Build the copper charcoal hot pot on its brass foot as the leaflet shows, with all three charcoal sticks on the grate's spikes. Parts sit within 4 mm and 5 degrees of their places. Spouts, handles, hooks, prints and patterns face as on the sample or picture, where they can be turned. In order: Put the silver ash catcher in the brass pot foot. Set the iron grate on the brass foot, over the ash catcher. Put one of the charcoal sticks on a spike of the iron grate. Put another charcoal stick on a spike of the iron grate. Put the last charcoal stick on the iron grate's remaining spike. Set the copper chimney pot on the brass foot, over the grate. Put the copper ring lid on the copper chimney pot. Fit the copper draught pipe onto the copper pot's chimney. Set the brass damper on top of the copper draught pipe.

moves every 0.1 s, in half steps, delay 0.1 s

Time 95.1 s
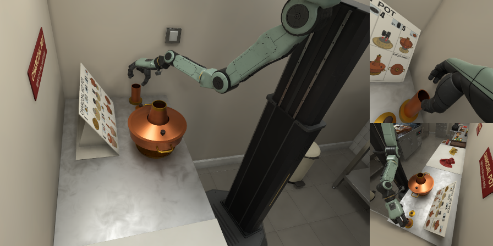C539 R460697571470595512412468536062t519515649i531596650m508597650r487549579e564637496

R500522500500500502500
R502510498
R500502498
hold
hold
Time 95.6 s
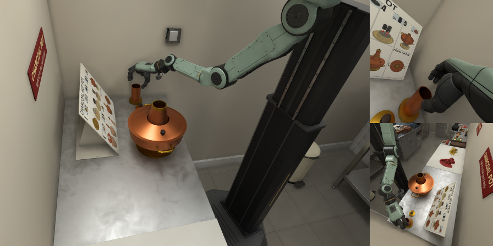C539 R460702572468594513413466534062t519515649i531596650m508597650r487549579e562635498

hold
R502510498
R502522498
R500534500
R498540502t500502500i500498500m500497500
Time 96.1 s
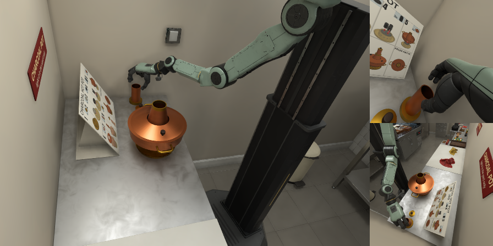C539 R460705572468594512413466534062t519515649i531596650m508597650r487549579e562635499

R500534500t500505500i500495500m500494500
R502520500t500509500i500492500m500491500
R502508500t500511500i500490500m500494500
Rt500499500i500499500m500500499
Rt501505499i499498499m500496498r500500499
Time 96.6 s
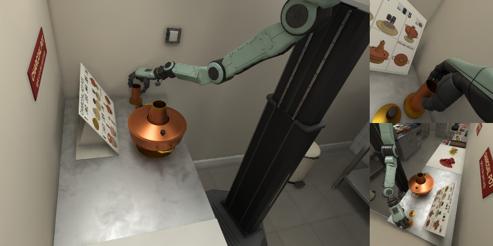C539 R460712572468594513413466534051t519520649i531591650m508591651r487549579e559632502

Rt501513498i499494499m500492498r500500496
Rt502519496i499491498m499489497
R500502498t501518497i499491499r500500496
Rt501519497i499489499m500488498r500500497
Rr500500497
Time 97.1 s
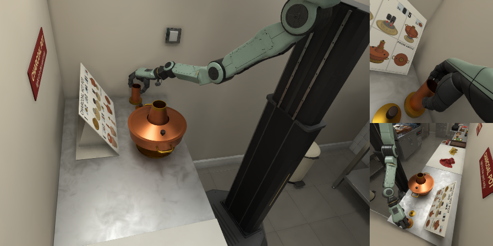C539 R460712572468594513413466534049t520522648i531590650m508590649r487549575e559631502

R500498498m500489498r500501497
R502484496500498500500i499490498r500501497
R504468490
R509456480500496500500t501520496i499492498r500501497
R515454467500494500500
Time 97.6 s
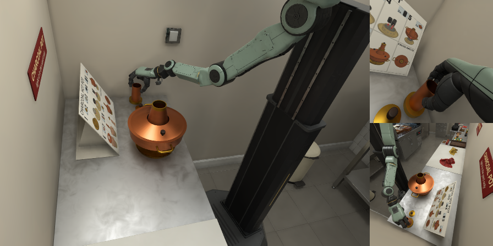C539 R460709571468594512412466534048t520521649i531588650m508589650r487550571e561634499

R516452461500494500500
R520448453498492498500r500501498
R524446447498490498500
R526442441498488498500
R529436431498486498500
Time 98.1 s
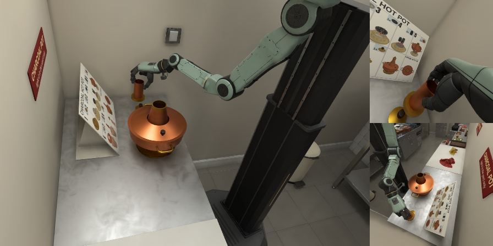C539 R466695559469595510410467528048t520521649i531588650m508589650r486551567e571643488

R533430425498484498500
R533428425498482498500
R531428427498480498500
R531428427498480496500
R531428427498482496500
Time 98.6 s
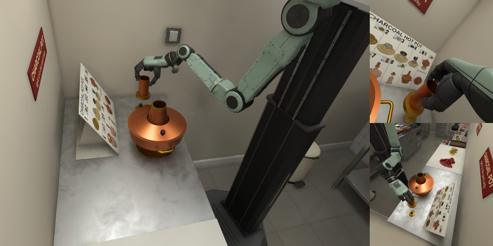C539 R475676539469595505406469514048t520521649i531588650m508589650r486551567e581649477

R531428425498482496500
R531428425498480496500
R531428425498480496500
R531428425498482498500
R531430425498484498500
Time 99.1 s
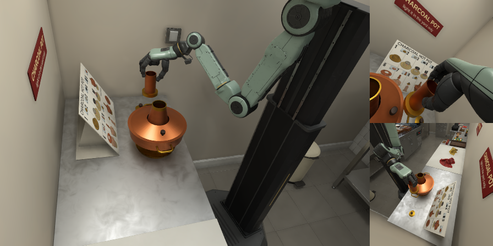C539 R484657518472596500404472498048t520521649i531588650m508589650r486551567e584650472

R531432423498486496500
R533434419498488496500
R533442419498490498500t500520496m501491498
R533460423498492498500
R527484433
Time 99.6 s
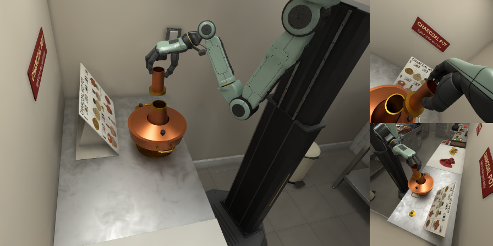C539 R493639496474597497404474488048t520521649i531588650m508589650r486551567e585651469

R518518453
R509540476
R504542490
R500532498
R500514500
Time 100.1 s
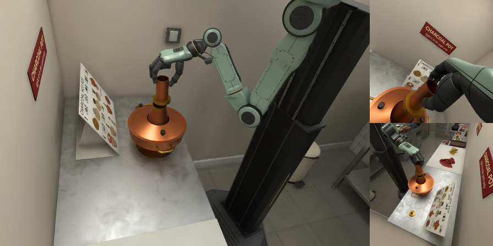C539 R498643485475597496404475486048t519521649i531588650m509589650r486551567e594653461

R500502500
hold
hold
R500512500502500508500
R498526498506500512500
R500528498504500508500
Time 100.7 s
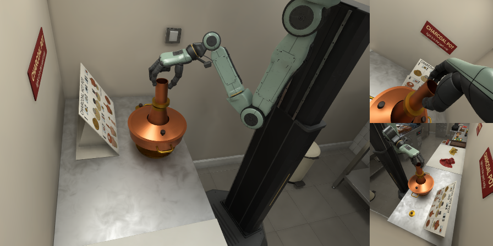C539 R498647485473596496405473486048t519521649i531588650m509589650r486551567e597653459

R500520498502500504500
R500510500
hold
hold
hold
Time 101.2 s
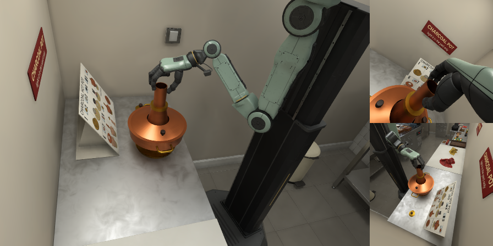C539 R497651485469595499406469485048t519521649i531588650m509589650r486551567e602653455

Rt501515497i499494499m500493498
R500498500t500505500i500498500m500497500
Rt500499500i500501500m500501500
hold
Ri500501500m500501500
Rt500500499i500501500m500501500
Rt500498500i500503500m500503500
Rt500496500i500505500m500505500
Ri500503500m500503500
